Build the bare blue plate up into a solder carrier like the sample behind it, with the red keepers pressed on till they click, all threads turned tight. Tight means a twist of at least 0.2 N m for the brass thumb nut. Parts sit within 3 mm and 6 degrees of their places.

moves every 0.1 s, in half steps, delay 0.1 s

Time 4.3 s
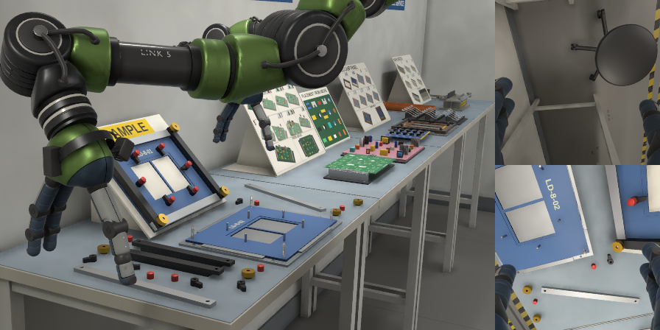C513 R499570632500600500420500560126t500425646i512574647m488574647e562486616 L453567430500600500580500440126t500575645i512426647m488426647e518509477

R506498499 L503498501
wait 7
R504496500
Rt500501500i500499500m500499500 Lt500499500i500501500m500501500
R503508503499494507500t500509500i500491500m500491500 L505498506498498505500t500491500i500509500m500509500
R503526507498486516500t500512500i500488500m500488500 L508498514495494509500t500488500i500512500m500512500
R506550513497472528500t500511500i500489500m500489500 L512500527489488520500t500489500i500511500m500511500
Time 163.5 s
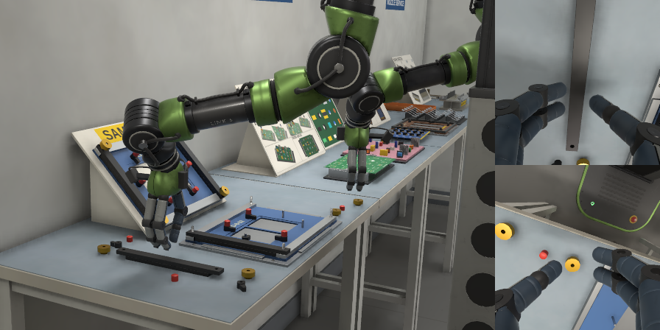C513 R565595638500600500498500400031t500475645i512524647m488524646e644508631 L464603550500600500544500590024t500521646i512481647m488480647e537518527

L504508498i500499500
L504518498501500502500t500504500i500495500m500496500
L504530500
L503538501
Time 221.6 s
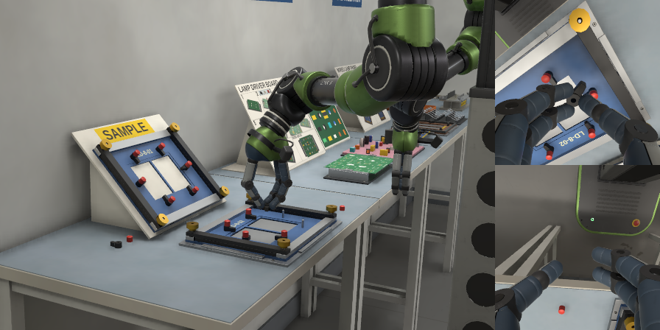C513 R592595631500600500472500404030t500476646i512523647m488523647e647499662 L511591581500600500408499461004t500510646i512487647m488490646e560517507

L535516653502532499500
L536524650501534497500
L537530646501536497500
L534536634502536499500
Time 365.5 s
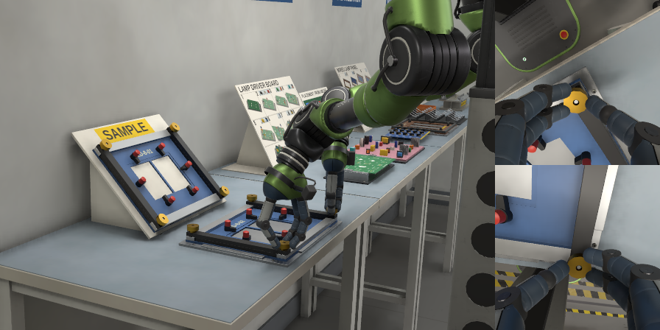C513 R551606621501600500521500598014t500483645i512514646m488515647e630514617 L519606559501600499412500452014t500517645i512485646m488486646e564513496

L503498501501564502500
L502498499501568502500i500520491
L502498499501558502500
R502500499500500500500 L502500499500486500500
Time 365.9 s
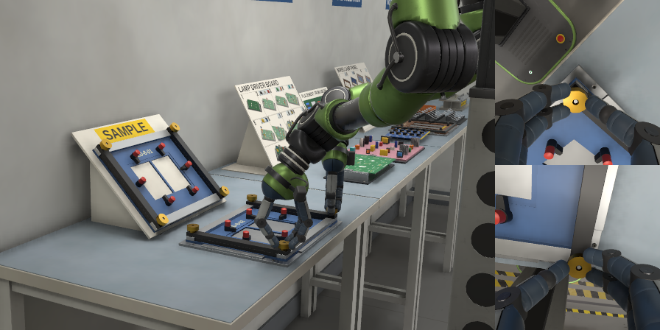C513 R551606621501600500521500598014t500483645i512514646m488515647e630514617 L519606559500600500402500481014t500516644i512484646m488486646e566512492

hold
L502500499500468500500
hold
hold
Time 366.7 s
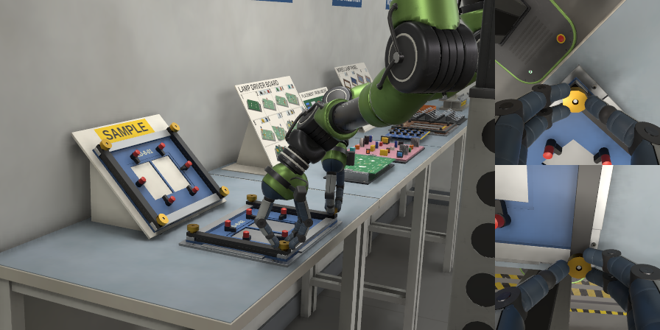C513 R551606621501600500529499596014t500483645i512514646m488515647e630514617 L519606559501600499402500478014t500516644i512484646m488486645e566512493

R503500501500540500500 L502500499501540502500
R503500501500536500500 L504498498501536502500
R503500501500526500500 L503498497501526502500t500476488i500524490m500514494
L502498495500514500500
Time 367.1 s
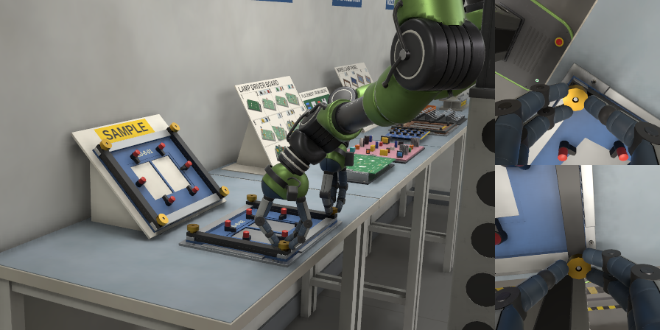C513 R551606621501600500547499588015t500482645i512514646m488515647e633513616 L519606560500600499400500499012t500515644i512483646m488489645e567511490

Ri500489496
R505498498
L502500495
hold
R502500499500500500500 L502500499500500500500
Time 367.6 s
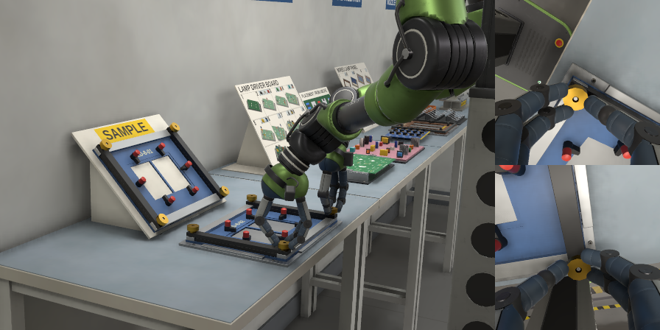C513 R550606621501600500551499586014t500482645i512512645m488516647e634513616 L519606560500600499400500502012t500515644i512482646m488490645e568510490

Li500525489m500511495
hold
Ri500491497m500480491
R502500499
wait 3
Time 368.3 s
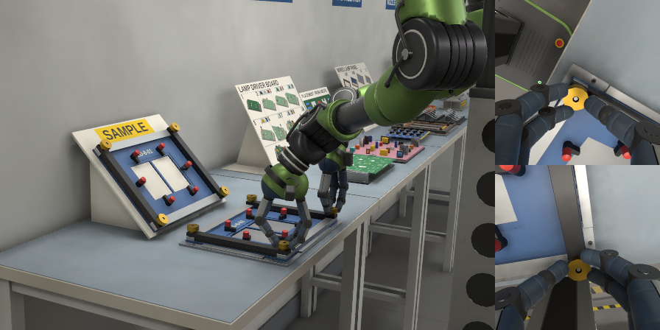C513 R550606621501600500551499586014t500483645i512512646m488516647e634513616 L519606560501600499400501502012t500515644i512482646m488490645e568511490

Rt500513495i500494497m500485494 Lt500483493i500518493m500508497
R504498498t500504499i500498500m500496499 L503498497t500495498i500506498m500502499
R505498498t500499500i500501500m500501500 L502498495501502502500t500501500i500499500m500499500
Rt500498500i500502500m500502500 Lt500502500i500498500m500498500
Rt500497500i500503500m500503500 Lt500503500i500497500m500497500
Rt500496500i500505500m500505500 Lt500504500i500496500m500495500
Rt500491500i500513500m500509500 Lt500507501i500495500m500489501
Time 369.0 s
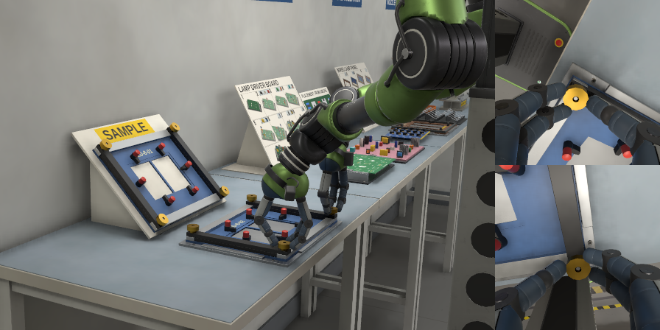C513 R551606621501600500551499586020t500479646i512515646m488518647e634513616 L519606560500600500400500503018t500518644i512480647m488487646e568510490

Ri500512500m500507500 Li500497500m500488501
Rt500496500i500508500 Lt500503501m500492501
R500500500i500502500 Lm500497500
R500498500t500501500 L500496500
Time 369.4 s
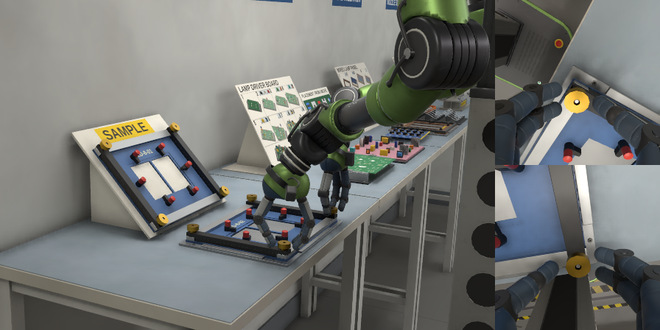C513 R551606621501600500551499586038t500471646i512527646m488526647e634513616 L520606559500600500400500503032t500525645i512476647m488476647e568510489

R500488500 L500486500m500501500
R501474502500502500500 L499474498500496500500
R498450510500504500500 L495458498500484500500t500501500
R491432524501510502500 L478450501500468500500
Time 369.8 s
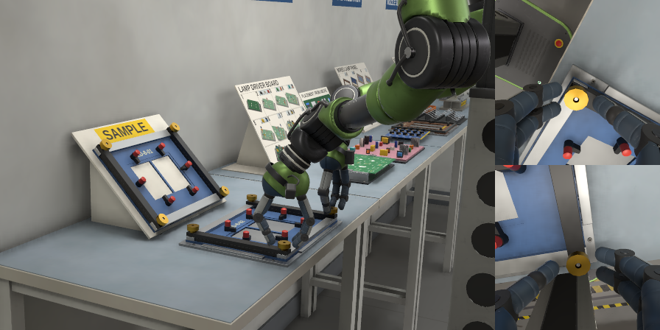C513 R551604621501600500551499586037t500472646i512526646m488527647e635512616 L519604559500600500400500503032t500525645i512476647m488476646e569510489

R478422554501522502500 L442456517500448500500
R469424582500534500500 L403468539500432500500
R460436606500542500500 L375482558500426500500
R455450619500546500500 L364492567498426501500
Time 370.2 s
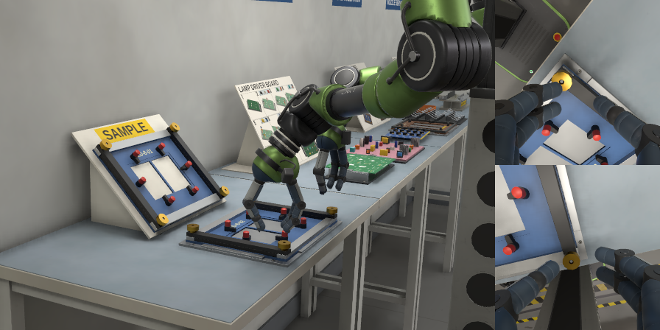C513 R548593628500600500560500580037t500472646i512526646m488527647e635512611 L512597561500600500402500478032t500525645i512476647m488476647e570512495

R454464617502546499500 L361500571498428501500
R460476607502546499500 L363504570498432501500
R468486586502540499500 L377506564500438500500
R478494564500534500500 L396504555501444502500
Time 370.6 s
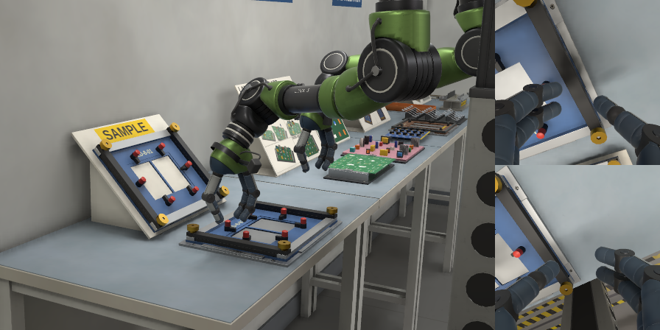C513 R541586646500600500578500562037t500472646i512526646m488527647e624515609 L490597572500600500419500441032t500525645i512476647m488476647e558519519

R488498538501522502500 L420504542499456503500
L444502532499466503500
R500498504503504501500 L469502518
L486500508500490500500
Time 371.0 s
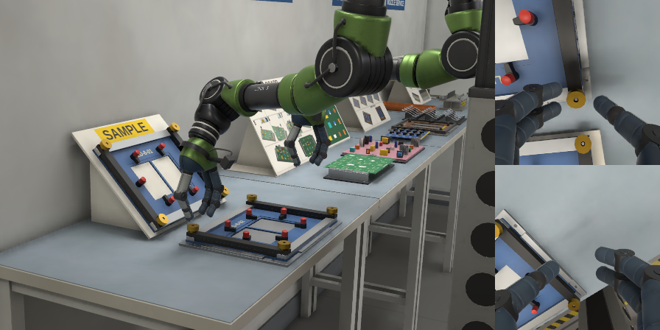C513 R538585655500600499587500550037t500472646i512526646m488527647e620516610 L475598580500600500438500422032t500525645i512476647m488476647e544519534

hold
hold
hold
L500506500
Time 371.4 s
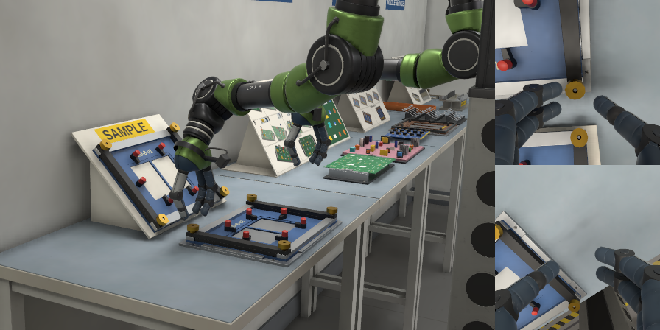C513 R538585655500600500587500549037t500472646i512526646m488527647e620516610 L473598582500600500442500419032t500525645i512476647m488476647e542518537

L500514500
L500524500
L501528502
L503528501
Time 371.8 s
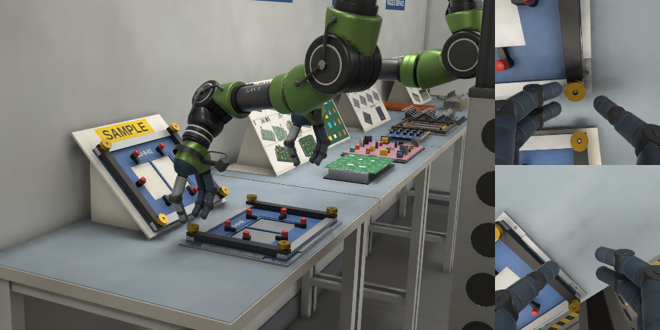C513 R538585655500600500587500549037t500472646i512526646m488527647e620516610 L473601582500600500442500419032t500525645i512476647m488476647e541518537

L501524502
L500518500
L500514500
hold
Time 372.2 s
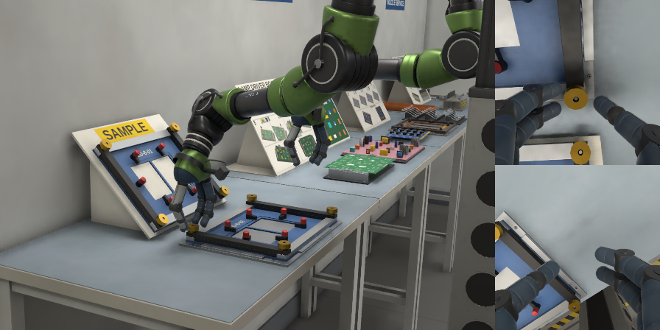C513 R538585655500600500587500549037t500472646i512526646m488527647e620516610 L473605582500600500442500419032t500525645i512476647m488476647e540518539

hold
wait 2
L504500498500502500500t500495500i500505500m500505500
L504500498500504500500
L504500498500508500500t500495500i500505500m500505500
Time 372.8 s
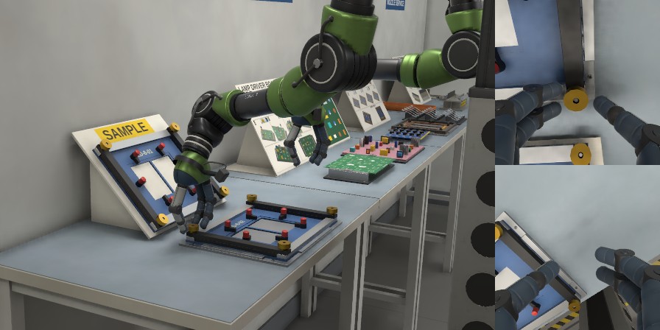C513 R538585655500600500587500549037t500472646i512526646m488527647e620516610 L473605582500600500441500419031t500525645i512477647m488477647e539517539

L501498497500512500500t500495500i500505500m500505500
L501498497500524500500t500495500i500505500m500505500
L499498498500536500500t500495500i500505500m500505500
L502500499500550500500t500501500i500500499m500505500
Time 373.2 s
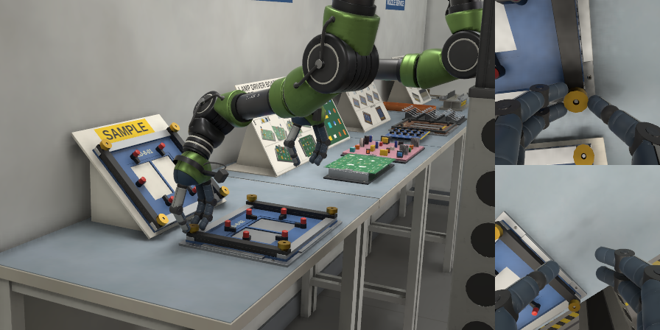C513 R538585655500600500587500549037t500472646i512526646m488527647e620516610 L473606582500600500436500423019t500519646i512482647m488483647e540518538

L502500499501562502500t500495498i500505498m500504498
L502500499501568502500t500484493i500514495m500511495
L501498497501570502500t500474487i500520492m500517492
L501498497500570500500t500473486i500521491m500518492
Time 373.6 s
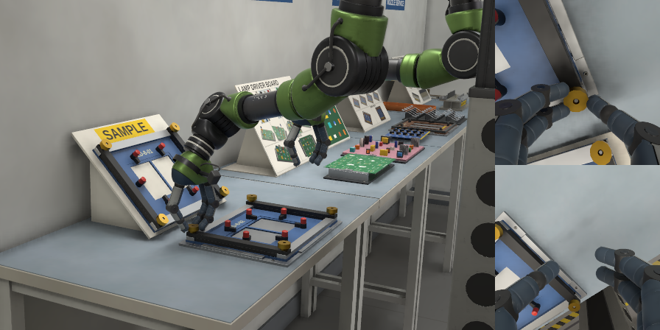C513 R538585655500600500587500549037t500472646i512526646m488527647e620516610 L473606582500600500416500446016t500518645i512484646m488486646e544519534

L503498497500570500500i500522491
L505498496500558500500i500523490m500514494
L504498494501544502500t500476488i500525489m500512494
L504498494501532502500
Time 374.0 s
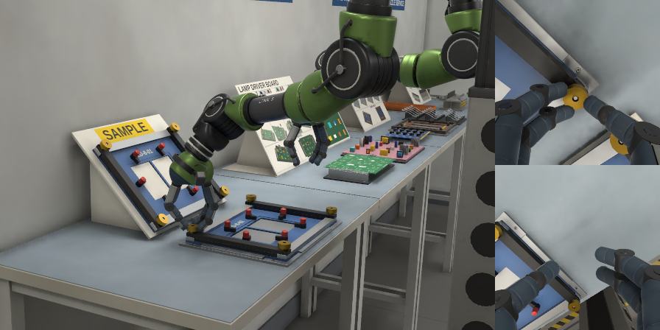C513 R538585655500600500587500549037t500472646i512526646m488527647e620516610 L472606583500600500402500481011t500515644i512482647m488491645e548519530

L503498492501526502500
L503498492500524500500t500477488i500527488m500509495
L503498492500524500500
L503500492498524501500i500529487m500506497
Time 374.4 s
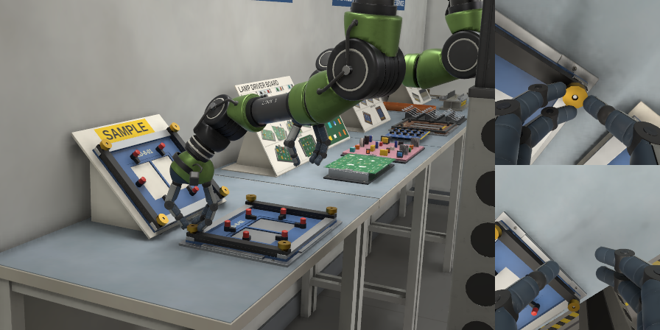C513 R538585655500600500587500549037t500472646i512526646m488527647e620516610 L472605583500600501400500497011t500514644i512480647m488493643e550519528

L504500489498524501500m500504499
L505502491500522500500t500478489i500529487m500506497
L505502491499522498500
L505502491499520498500
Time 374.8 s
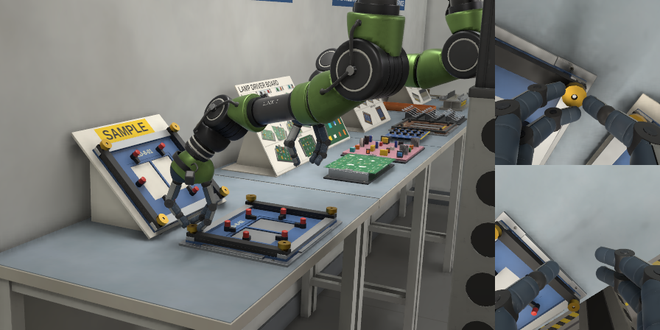C513 R538585655500600500587500549037t500472646i512526646m488527647e620516610 L472605583499600501400499509008t500514643i512479648m488497641e551519527

L502502490497520499500
L504502489498522501500t500480490m500505498
L504502489500524500500
L504504489499520498500t500483492i500526489m500505498
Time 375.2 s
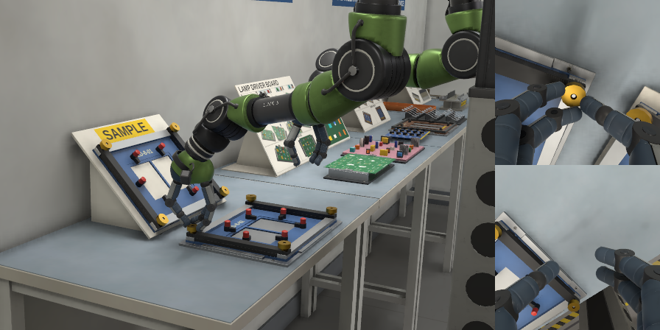C513 R538585655500600500587500549037t500472646i512526646m488527647e620516610 L472605584499600500402499520002t500508641i512479648m488499641e551519527

hold
hold
hold
Li500527489m500505497
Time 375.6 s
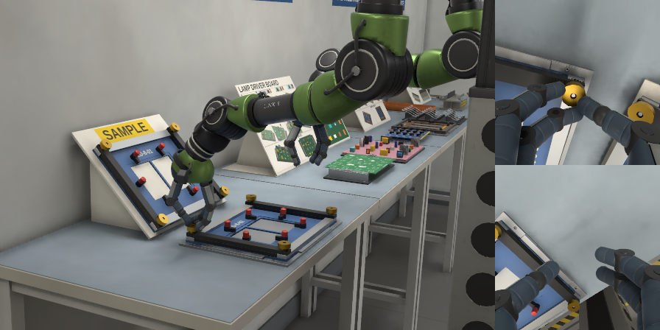C513 R538585655500600500587500549037t500472646i512526646m488527647e620516610 L472605584499600501404499528002t500508641i512479648m488500641e552519526

hold
L501500497500500500500
hold
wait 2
L501500497500500500500
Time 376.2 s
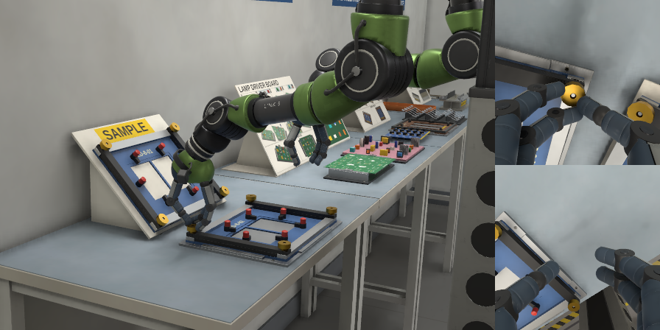C513 R538585655500600500587500549037t500472646i512526646m488527647e620516610 L472605584499600501404498528002t500508641i512479648m488499641e552519526

hold
hold
hold
L501498497500500500500
hold
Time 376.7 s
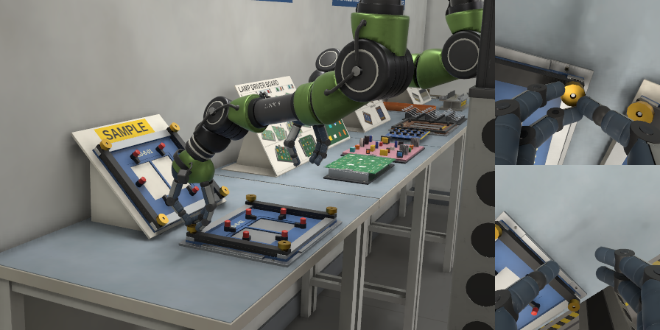C513 R538585655500600500587500549037t500472646i512526646m488527647e620516610 L472605584498600501404498528002t500508641i512479648m488499641e552519526

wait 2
Lt500486493i500523491m500505497
L502502495499502498500t500495498i500509498m500502499
L502504490498502496500t500501500i500499500m500499500
L504504489t500502500i500498500m500498500
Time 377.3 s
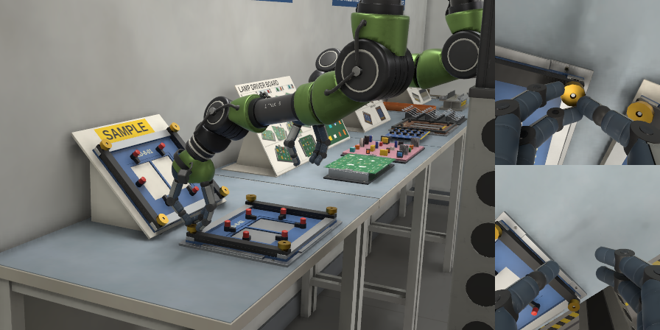C513 R538585655500600500587500549037t500472646i512526646m488527647e620516610 L472605584498600501404498528002t500508641i512478648m488499641e552519526

L504504489498502496500t500504500i500497499m500496500
Lt500505501i500497500m500494501
Lt500516503i500492499m500477504
Lt500520504i500496499m500470505
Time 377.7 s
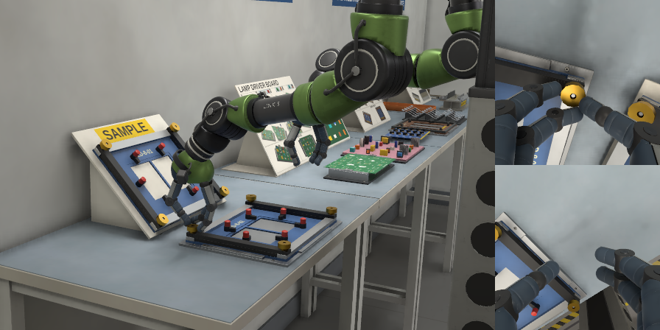C513 R538585655500600500587500549037t500472646i512526646m488527647e620516610 L472605584499600501404499529008t500511641i512475648m488499640e552519526

Lt500517504i500500499m500465506
Lt500506502m500465506
Lt500500501m500468506
L500492500m500496502
